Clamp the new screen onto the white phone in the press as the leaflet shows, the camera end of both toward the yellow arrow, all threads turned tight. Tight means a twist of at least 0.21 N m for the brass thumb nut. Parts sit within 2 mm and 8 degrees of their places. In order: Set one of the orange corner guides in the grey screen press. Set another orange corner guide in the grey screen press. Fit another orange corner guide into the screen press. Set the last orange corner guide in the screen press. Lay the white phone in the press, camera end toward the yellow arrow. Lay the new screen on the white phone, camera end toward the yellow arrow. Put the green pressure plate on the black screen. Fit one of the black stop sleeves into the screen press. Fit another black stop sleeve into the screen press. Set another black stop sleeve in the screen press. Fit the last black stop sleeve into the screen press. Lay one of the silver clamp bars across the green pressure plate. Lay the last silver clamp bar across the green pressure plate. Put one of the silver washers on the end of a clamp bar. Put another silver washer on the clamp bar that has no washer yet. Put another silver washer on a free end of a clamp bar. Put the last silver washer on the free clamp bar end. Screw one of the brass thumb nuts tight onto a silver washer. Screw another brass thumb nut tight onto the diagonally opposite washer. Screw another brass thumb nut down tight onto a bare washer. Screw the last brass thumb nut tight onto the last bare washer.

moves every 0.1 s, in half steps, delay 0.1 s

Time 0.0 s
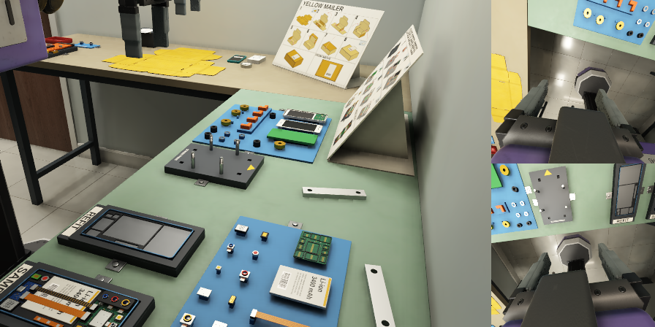C528 R456541438500600500472500404094e378483407 L460537552500600500473500404094e383463525

hold
L493514494e495496504
L484534480e489494506
L471566464e483490511
L461596447e481488518
L452616435e487488522
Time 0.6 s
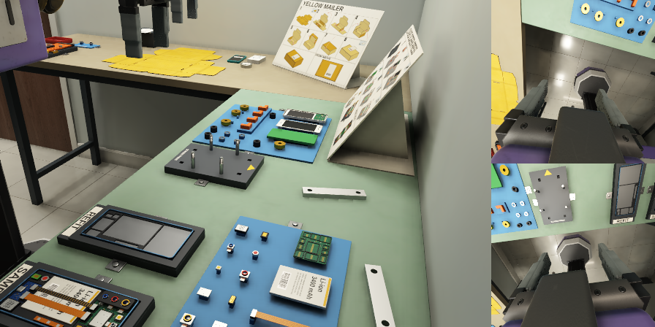C528 R456542438500600500472500404094e378483407 L458545548500600500473500404094e382462525

L447624428e497494514
L450610436e507498512
L459588449e511500507
L475556467
hold
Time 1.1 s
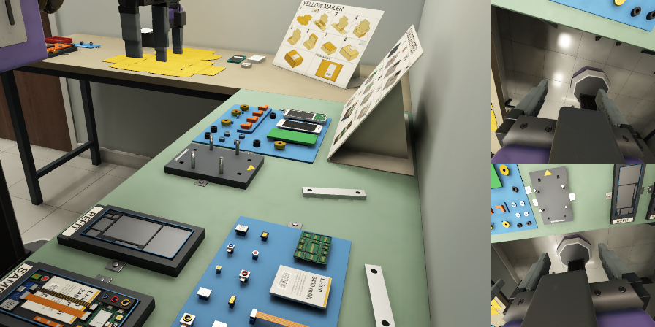C528 R456541438500600500472500404094e378483407 L448567535500600500473500404094e382461528

L496510495
L497502499
hold
hold
B501500500
L500500500 B508500499
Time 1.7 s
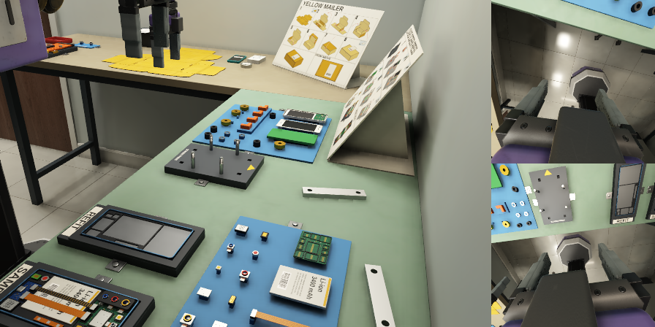C528 R456542438500600500472500404094e378483407 L447570534500600500473500404094e382461528

B521500496
B535500494
B546500491
B555499490
B560499489
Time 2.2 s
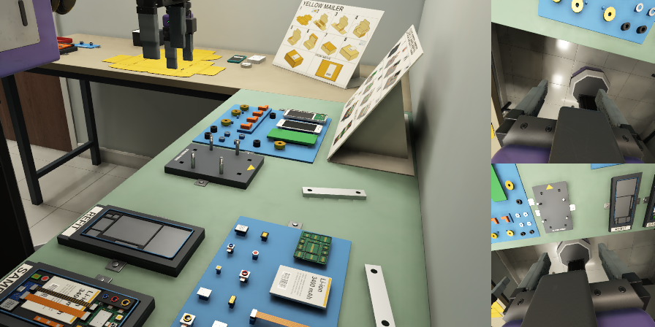C528 R468541433500600500471500404094e390483403 L460569528500600500471500404094e396461524

B562499490
B560499491
B555500491
B546500493
B535500493
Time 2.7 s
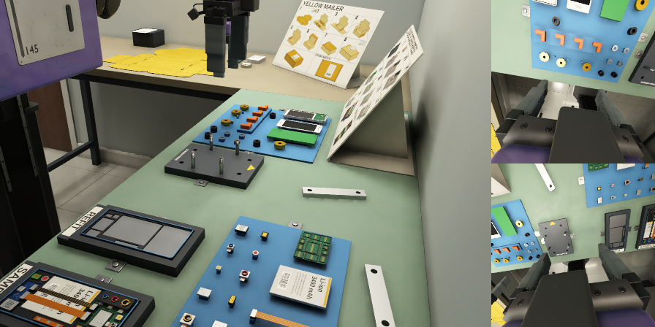C528 R496542417500600500467500405094e416483391 L492570513500600500467500405094e427461512

B522500495
hold
hold
hold
hold
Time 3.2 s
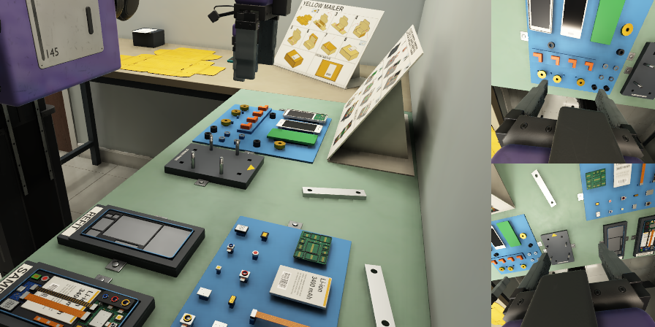C528 R505542412500600500466500406094e425483387 L502570508500600500466500406094e437461507

hold
hold
hold
hold
R474498488 L500516489500500500460
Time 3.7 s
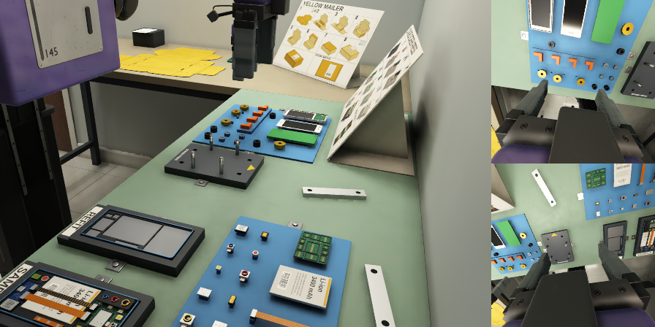C528 R505542412500600500466500406094e425483387 L502570508500600500466500406094e437461507

R448500475 L505536474500500500460
R411500452 L510564453500498500460e547524489
R382500438 L513582437500498500470e561534481
R362500430 L511594438
R353500429 L509594450
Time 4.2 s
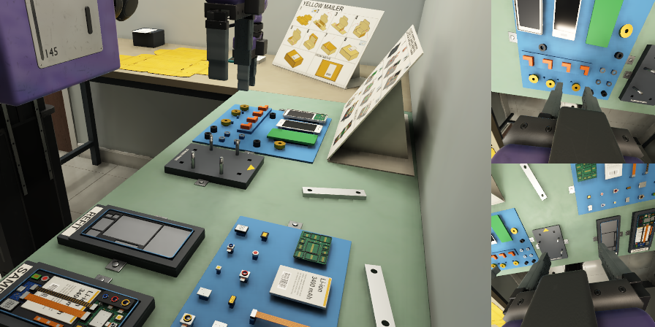C528 R493542406500600500466500406094e414479377 L503578502500600500467500406034e444464505

R351500428 L506578470499500498500
R351500428 L503558486
R352500430e358554419 L500532496
R357500432e368588417 L499514498
R382500442e397600430
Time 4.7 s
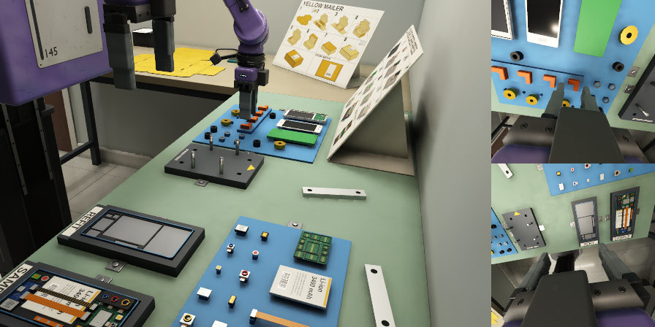C528 R462541391501600500466501406094e384481358 L505594496500600500467500406034e454472501

R413500456e424586452
R450500474e458554475
R477500490
hold
hold
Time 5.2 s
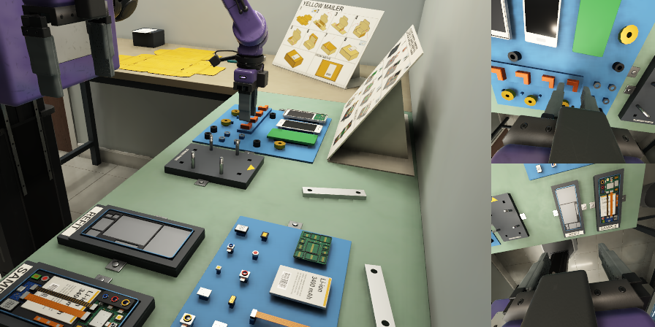C528 R445542382501600501466501406094e368497348 L505594496500600500467500406034e454472501

L500500500
R499500498
hold
L500502500
L500514500
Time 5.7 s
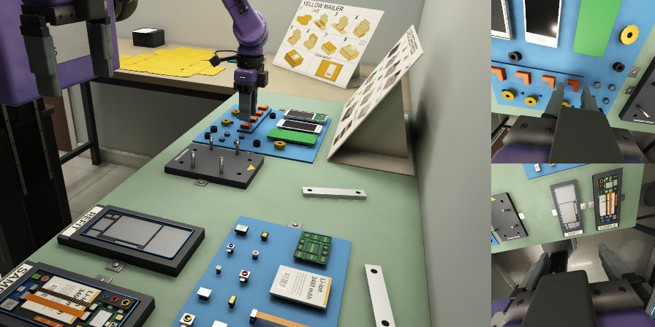C528 R444542382500600500466500406094e368497348 L505594496500600500467500406034e454472501

L500528500
L500536500500498500500
L500534500
L500522500
hold
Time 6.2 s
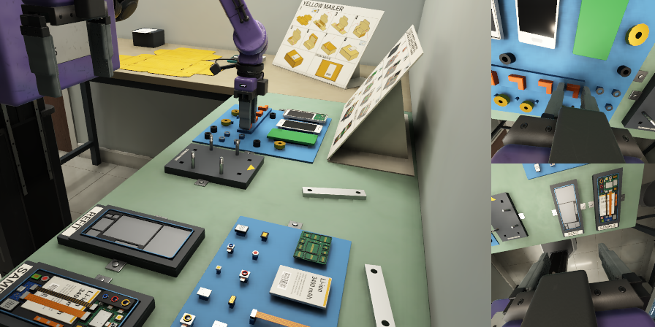C528 R445542382500600500466500406094e368497348 L505600496500600500468500405034e457475500

hold
L500500500500500500465
hold
hold
hold
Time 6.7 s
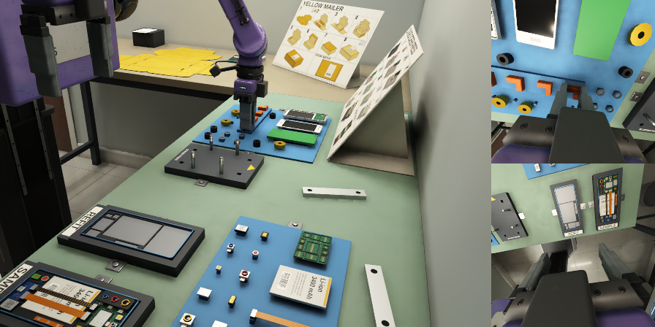C528 R444542382500600500466500406094e368497348 L505601496500600500468500405024e458476500

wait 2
L500474500
L499448496
L497428475e455462506
L494426449e458466507
L492446407e475482501
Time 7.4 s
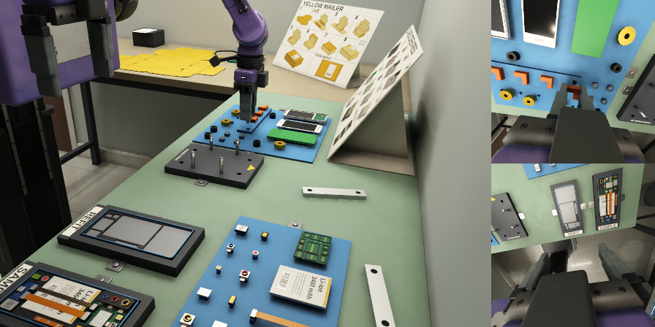C528 R445541382500600500466500406094e369497348 L504592493500600500468500405024e454472501

L490472371e495500493
L488492349e514516486
L487498340e525528482
L485500337e535538478
L485500337e539546474
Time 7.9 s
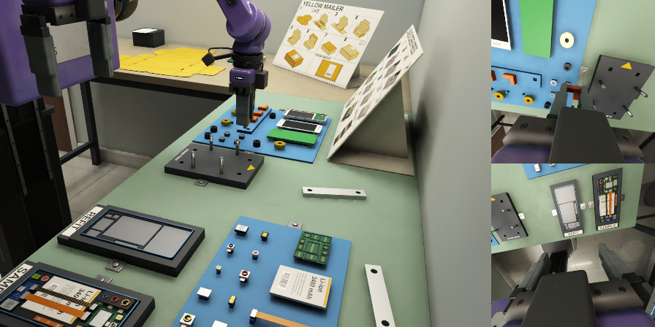C528 R445542382500600500466500406094e368497348 L502587466500600501468501405024e452472499

L485502341e545558472
L486506351e546566470
L491516386e541564474
L495524425e528552477
L497522465
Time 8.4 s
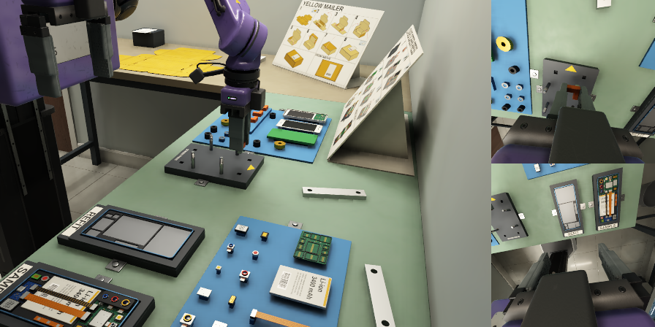C528 R444542382500600500466500406094e368497348 L500589435500600501468501405024e461484493

L499514485
hold
hold
hold
L499514503e510508505
L500526504500502500500e519516506
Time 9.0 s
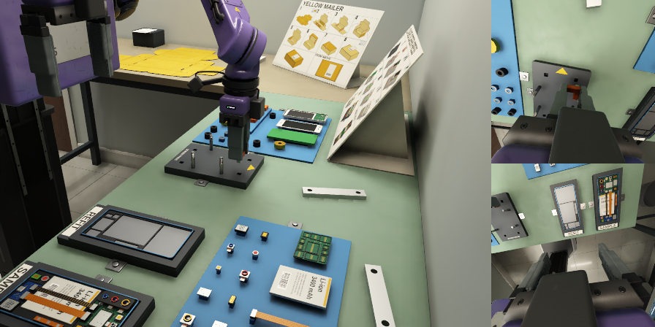C528 R444542382500600500466500406094e368497348 L499591432500600500468500405024e463488491

L500534504e520522503
L501536502
L500530500
L499524498
L500514500
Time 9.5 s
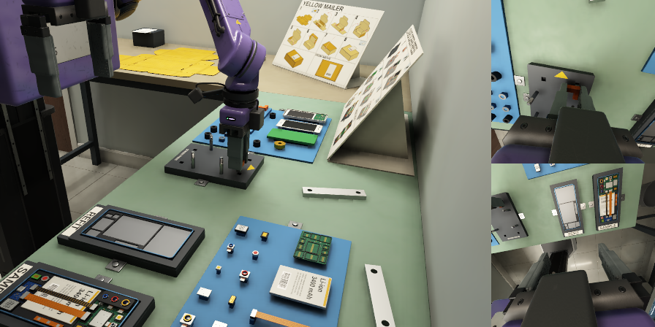C528 R445542382500600500466500406094e368497348 L499597433500600500467500406024e466492491

hold
hold
hold
L501504502
hold
hold
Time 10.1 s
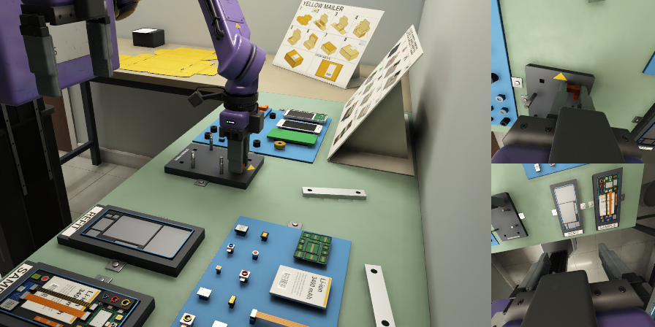C528 R444542382500600500466500406094e368497348 L500598432500600500467500406024e466493491

L501502502
L499500503
hold
L497498503
L496498501
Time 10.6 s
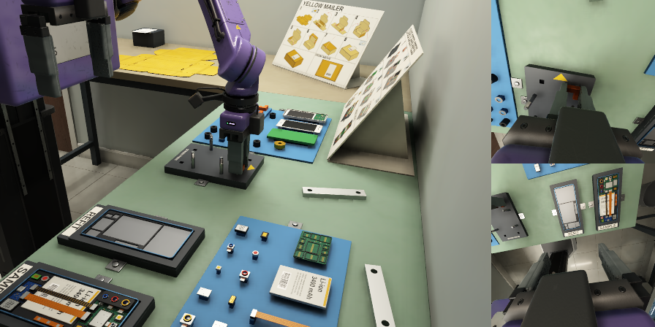C528 R444542382500600500466500406094e368497348 L500599433500600500467500406024e466493491

hold
L496498500
hold
L497500499
hold
L499500498
hold
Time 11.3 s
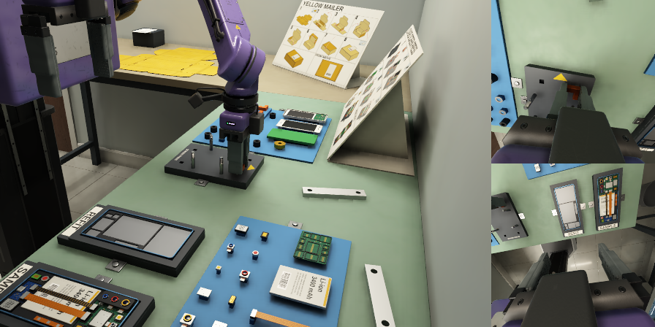C528 R445542382500600500466500406094e368497348 L500599432501600500467500406024e466493490

L500500500
L501500502
hold
L499498503
L498498501
hold
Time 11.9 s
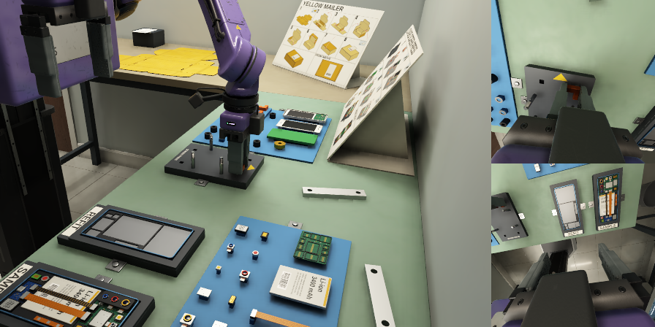C528 R445542382500600500466500406094e368497348 L500599433500600500467500406024e466493490

hold
L498500501
hold
hold
L499504503
L499508503500500500511
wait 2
L500500500
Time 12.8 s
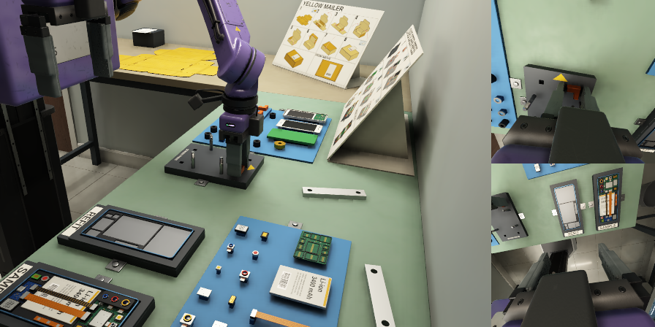C528 R444542382500600500466500406094e368497348 L499600433500600500467500406035e466493490

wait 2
L500472500
L500446506500502500500
L504428526500516500500
L505432558500534500500
L510454599500560500500e520450597
